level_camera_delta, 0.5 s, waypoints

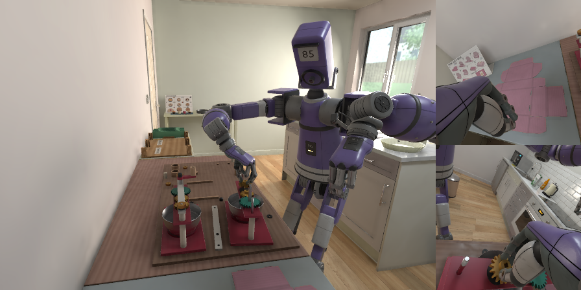R 104 376 833, 4 100 1, 90 -4 -43, 13, tips 15 32 125, 24 60 126, 6 60 126, -10 43 56. L 294 268 527, 0 100 0, 71 0 71, 0, tips 14 -41 124, 24 -50 125, 6 -50 125, -10 -41 61. Base. Camera 542, 0 28 96, 100 0 0

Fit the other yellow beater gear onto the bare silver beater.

R500515499500494500487t502510498i499493498m500497499r500499501 L500500500t500498499i500501500m501502499r500500500 B500500500
